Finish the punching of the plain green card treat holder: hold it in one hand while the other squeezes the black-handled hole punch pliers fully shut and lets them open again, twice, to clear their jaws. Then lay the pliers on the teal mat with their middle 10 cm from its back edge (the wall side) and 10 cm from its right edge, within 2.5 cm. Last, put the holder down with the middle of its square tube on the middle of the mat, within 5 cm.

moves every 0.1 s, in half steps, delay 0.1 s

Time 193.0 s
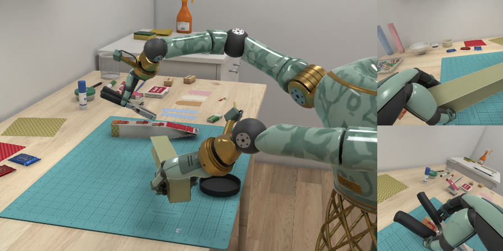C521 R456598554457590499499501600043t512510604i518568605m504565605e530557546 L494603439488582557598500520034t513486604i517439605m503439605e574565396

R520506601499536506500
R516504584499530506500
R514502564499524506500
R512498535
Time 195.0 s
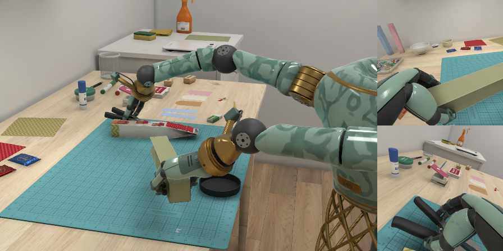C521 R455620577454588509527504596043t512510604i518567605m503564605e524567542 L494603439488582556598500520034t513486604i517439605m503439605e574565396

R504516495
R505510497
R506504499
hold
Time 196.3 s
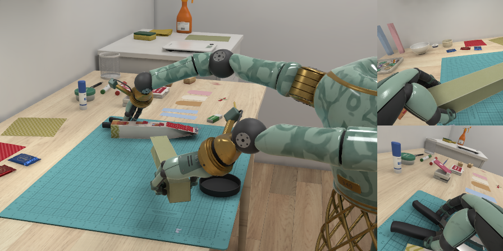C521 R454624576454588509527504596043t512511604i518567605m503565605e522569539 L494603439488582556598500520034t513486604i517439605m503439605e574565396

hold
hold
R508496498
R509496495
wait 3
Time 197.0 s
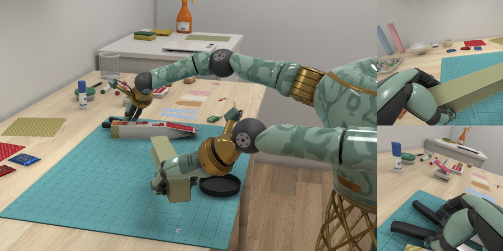C521 R454624575454588509527504596043t512511604i518567605m503565605e522569540 L494603439488582556598500520034t513486604i517439605m503439605e574565396

Rt501507500i499495500m500498500
R508496498t499500500i500499500m500499500
Rt500499500i500501500m500501500
Rt500498500i500503500m500503500
Rt501497500i500505500m500505500
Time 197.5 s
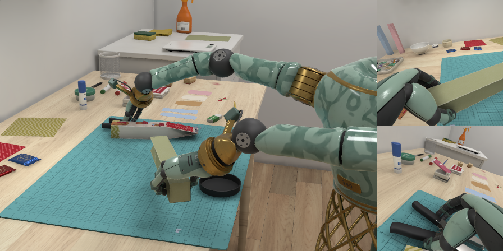C521 R454624575454588509527504596045t511509605i517567606m503565605e522569540 L494603439488582556598500520034t513486604i517439605m503439605e574565396

Rt501494500i500506500m500508500
Rt501496500
hold
Rm500502500
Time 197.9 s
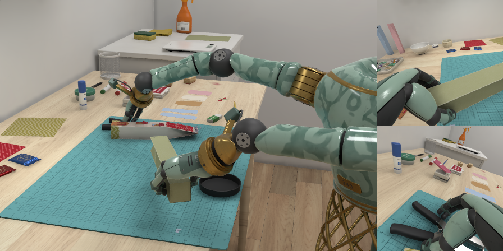C521 R454624575454588509527504596056t512505605i518573606m503572605e522569540 L494603439488582556598500520034t513486604i517439605m503439605e574565396

hold
hold
R509496499
R509494499
R507492500
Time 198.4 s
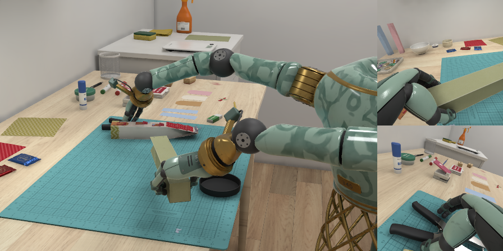C521 R454623575454588509527504596057t513504605i518574606m503574605e522569540 L494603439488582556598500520034t513486604i517439605m503439605e574565396

R507480500
R509460499
R510444496
R511436491500494500500
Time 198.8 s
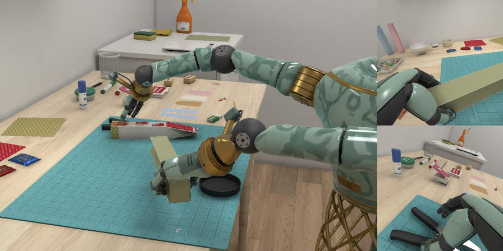C521 R454617576454588509527505596057t513504605i518574606m503574605e523567541 L494603439488582556598500520034t513486604i517439605m503439605e574565396

R514446484502488499500e521484522
R517466478503482498500
R517476471503478498500
R516478465504474500500
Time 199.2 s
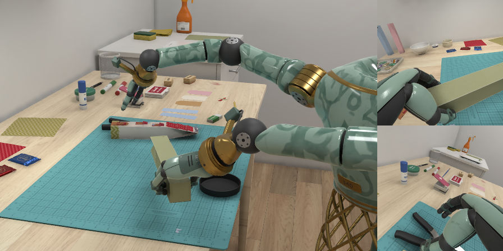C521 R456608572454589505516503599057t513504605i518574606m503574605e528563546 L494603439488582556598500520034t513486604i517439605m503439605e574565396

R517476459503470498500
R518474453503468498500e520534525
R520472452503466498500e519550523
R520472452503464498500
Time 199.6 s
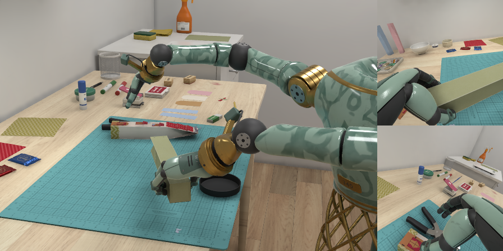C521 R458602562455589497493500600058t513504605i518574606m503574605e534568553 L494603439489582556598500520034t513486604i517439605m503439605e574565396

R518472453503464498500
R518472453503464498500
R520474452503464498500e506504506 L503500505e497504507
R519476451505466497500 L503500512500498500500e491500512
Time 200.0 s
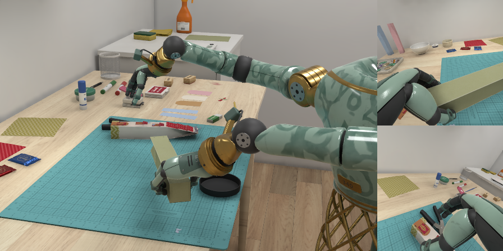C521 R462596551458590487466497594058t513504605i518574606m503574605e537577556 L494603439488582556598500520034t512486604i517439605m503439605e574565396

R516480450505464497500 L501500521500496500500
R516480450503464498500 L497500525500494500500
R516484450503464498500 L497498533500492500500
R516488453503464498500 L497498537500492500500
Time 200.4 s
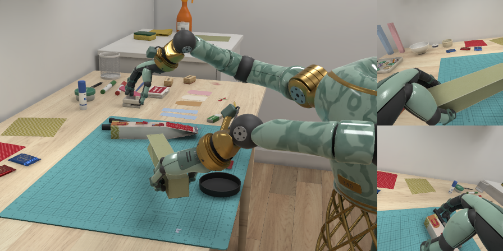C521 R465592540465592481442495581058t513504605i518574606m503574605e538577556 L493603444487582556597500523034t512486604i517439605m503439605e572564399

R516492453503466498500 L495500541501492502500
R516494453503466498500 L494500544501492502500
R516496453502464496500 L494498544500492500500
R515498451502464496500 L496500543500490500500
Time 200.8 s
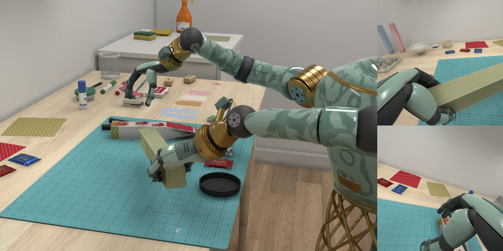C521 R468591529473593476422494563058t513504605i518574606m503574605e538577557 L491603454483582555596500529034t512486604i517439605m503439605e569561405

R515500451503464498500 L496500540500492500500
R516500450503464498500 L497500533500494500500
R516500450503464498500 L498498527501494502500
R516500450503464498500 L499498522501494502500
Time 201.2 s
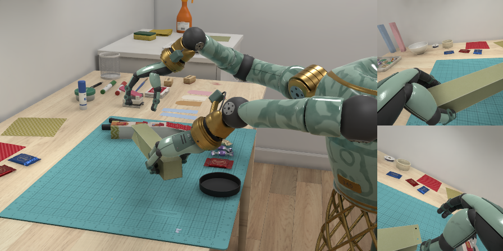C521 R471591518482594472408494539058t513504605i518574606m503574605e538576556 L489603462480582554594500535034t512486604i517439605m503439605e566560414

R515500451503466498500 L501500513
R515500451503466498500
R516500450503464498500
R516500450503464498500 L506500499
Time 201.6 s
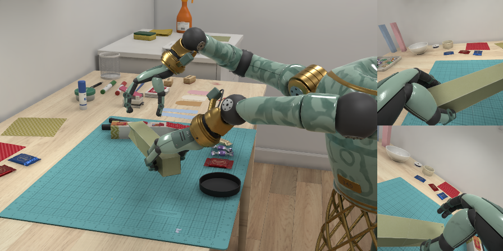C521 R474591507492596472401495512058t513504605i518574606m503574605e536573555 L488603464479582554593500537034t512486604i517439605m503439605e565560417

R515500451502464496500
R515500451502464496500
R516500450503466498500
R516502450503466498500e484478482
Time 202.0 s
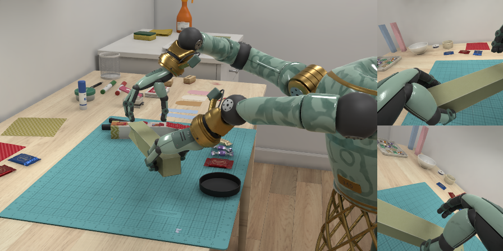C521 R477591496502596474401498485058t513504605i518574606m503574605e534567553 L488603464479582554593500537034t512486604i517439605m503439605e565560417

R514510458503470498500e485486483
R511528468502476499500
R509540480502486499500
R507548493
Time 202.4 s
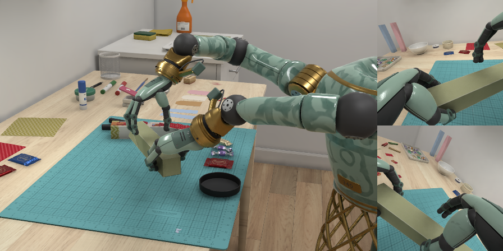C521 R479596488508597477406500465058t513504605i518574606m503574605e531564550 L488603464479582554593500537034t512486604i517439605m503439605e565560417

R504538500
R503518501498500501500
hold
hold
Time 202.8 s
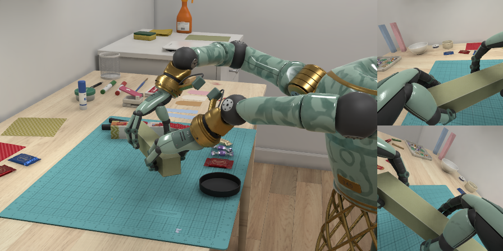C521 R479602488508597477407499464058t513504605i518574606m503574605e531566550 L488603465479582554593500537034t512486604i517439605m503439605e565560417

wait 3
R500500500
hold
R502500499
hold
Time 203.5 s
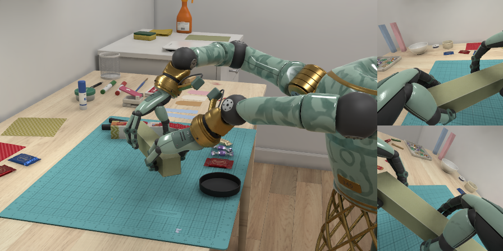C521 R479602488508597477407499464058t513504605i518574606m503574605e531566550 L488603464479582554593500537034t512486604i517439605m503439605e565560417

hold
R503500501t500502500i500499500m500497500
R503502501t500511500i500491500m500489500
R504502500t500512500i500489500m500488500
Rt500511500i500489500m500489500
Rt500503500i500495500
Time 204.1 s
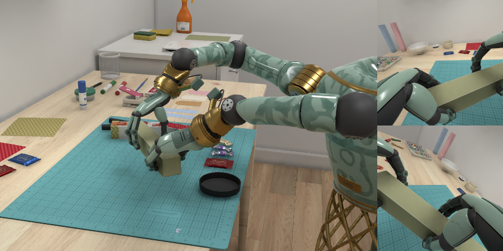C521 R479603488508597477407499464042t513512605i518567606m503566605e531566550 L488603464479582554593500537034t512486604i517439605m503439605e565560417

Rt500499500m500499500
Rt500504499i500498499m500499499 Lt500495500i501503500m500502499
Rt500507499i500497499 L504498500t500498500i500501500m500501500
Rt500509499i500495499m500497499 L504496500t500501500i500499500m500499500
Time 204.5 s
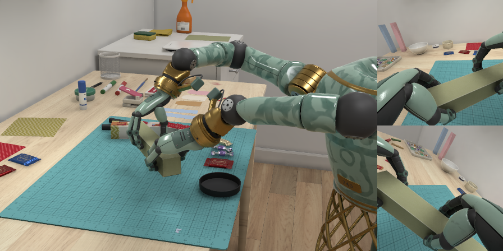C521 R479603488508597477407499464036t513513605i517562606m503562606e531566550 L488603464479582554593500537035t512486604i517439605m503439605e565560417

Rt501507499 Lt500502500i499498500m500498500
L506498501t500503500i500496500m500496500
L504496500t500504500i500495500m500495500
L506492499t500509500i500489500m500488500
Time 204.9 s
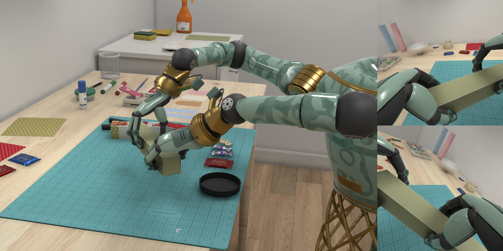C521 R479603488508597477407499464035t513515604i518561605m503562605e531566550 L488602465479582554593500537039t512488605i517437606m503437605e565560417

L508472498t500507500
L510448494i500493500
L519434488
R502500503500498500500 L533432485
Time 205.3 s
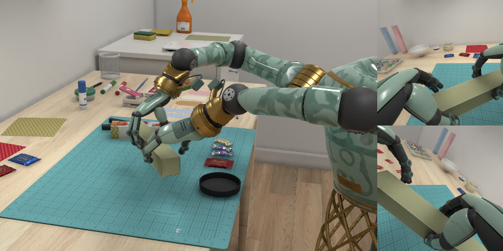C521 R479603488508597477407499464035t513514604i518561605m503562605e531566550 L489596464479582554593500537057t512496605i517426606m503426605e566557416

R499500522500492500500 L543450483
R493502542500484500500 L552476482i501500500
R486504561500478500500 L557488482
R483506572501474502500 L558490481
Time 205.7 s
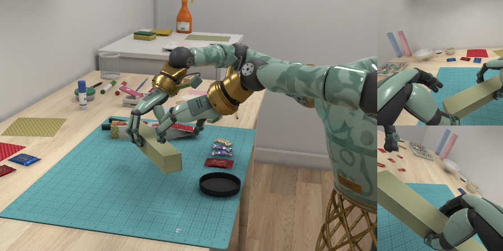C521 R478603492510597478409500458035t513514604i518561605m503562605e533568552 L497585460479582554593500537059t512496605i517425606m503425605e572548409

R485506570501474502500 L558492481
R485506563503476501500 L554494481
R487506555503478501500 L535496488
R488504550503480501500
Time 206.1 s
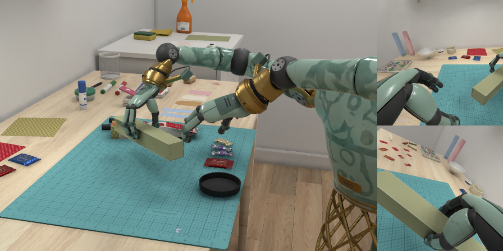C521 R473605508514597480419500441035t513514604i518561605m503562605e534571554 L509583456478582554593500537059t512496604i518425606m503425605e580543401

R491506546503482501500
R492510540501482502500
R495524534501486502500
R498540527501492502500
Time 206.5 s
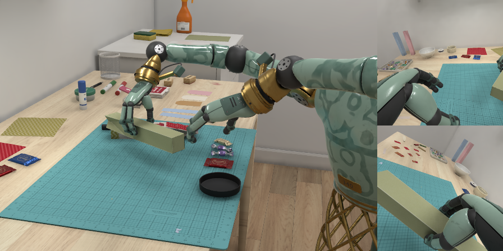C521 R470607518517597482428500430035t513514604i518561605m503562605e532569551 L510583456479582554593500537059t512496604i518425606m503425605e581543401

R501556516t499507499
R502562503
R504550500
R506530499
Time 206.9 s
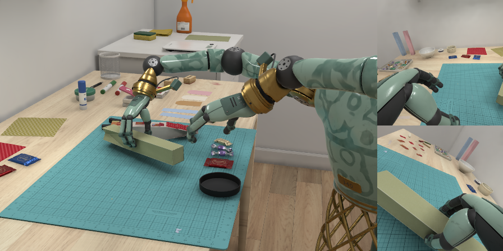C521 R469618522517597483431500428034t512515604i518561605m503562605e530570550 L510583456479582554593500537059t512496604i518425606m503425605e581543401

R506512499
R506502499
hold
hold
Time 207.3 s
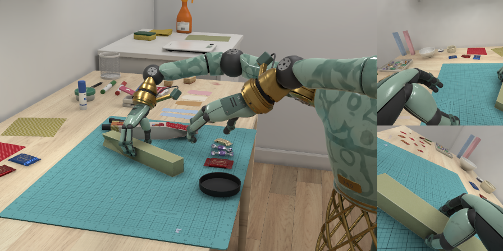C521 R469623522517597483431500428034t512514604i518561605m503562605e530571549 L510583456479582554593500537059t512496604i518425606m503425605e581543401

hold
hold
R508498498500498500500
R510498496
hold
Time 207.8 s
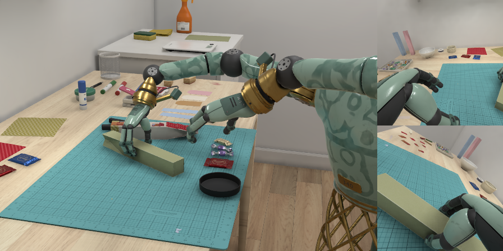C521 R469623522517597483432500427034t512514604i518561605m503562605e530571549 L510583456479582554593500537059t512496604i518425606m503425605e581543401

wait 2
Rt501503500i500498500m500498500
R506496499t500501500i500500501m500499500
R506494499t500499500i500502500m500502500
Rt500497500i500503500m500503500
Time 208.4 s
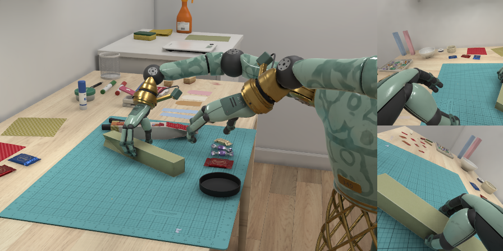C521 R469622522517597483432500427036t512514605i518562606m503562605e530571550 L510583456479582554593500537059t512496604i518425606m503425605e581543401

R506494499t500496500i500504500m500504500
R506490499t500492500i500509500m500508500
R504472500t500491500i500511500m500511500
R506452499
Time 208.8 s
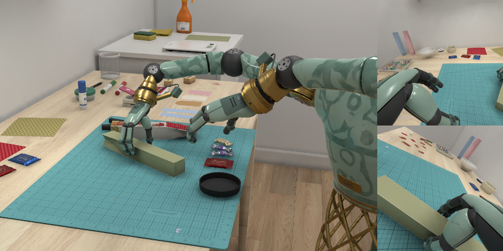C521 R469621522517597483432500427048t512508605i518569606m503569605e530571550 L510583456479582554593500537059t512496604i518425606m503425605e581543401

R512430497
R522418498
R537428496t501500500
R547446492
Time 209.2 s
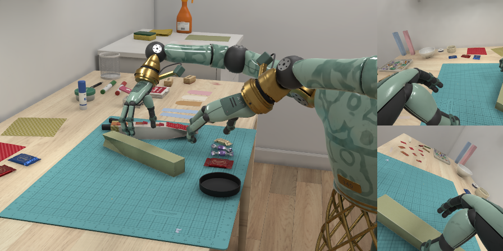C521 R472605522517597483431500427060t512503605i518575606m503575605e532569551 L510583456479582554593500536059t512496604i518425606m503425605e581543401

R549456491
R542464493
R526480496
R511494498
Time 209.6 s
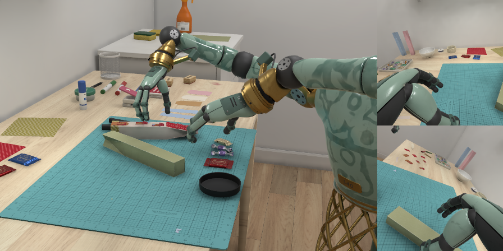C521 R480596521517597483431499427060t513503605i518575606m503576605e537574556 L510583456479582554593500536059t512496604i518425606m503425605e581543401

hold
hold
hold
hold
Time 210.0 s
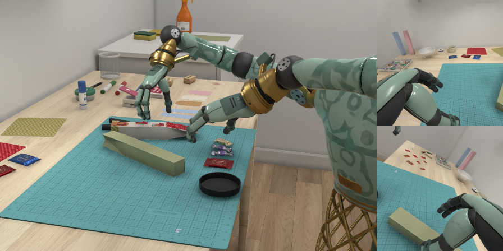C521 R481596521517597483431500427060t513503605i518575606m503576605e537574556 L510583456479582554593500537059t512496604i518425606m503425605e581543401

hold
hold
hold
hold
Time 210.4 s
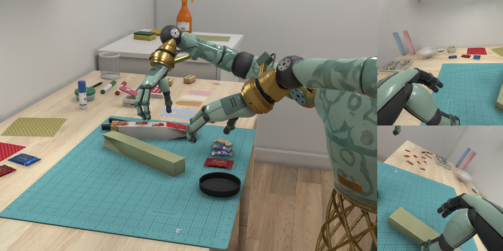C521 R481596521517597483431500427060t513503605i518575606m503576605e537574556 L510583456479582554593500537059t512496604i518425606m503425605e581543401

hold
hold
hold
hold
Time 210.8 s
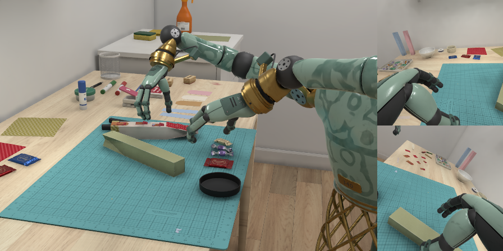C521 R481596521517597483431500427060t513503605i518575606m503576605e537574556 L510583456479582554593500537059t512496604i518425606m503425605e581543401

done
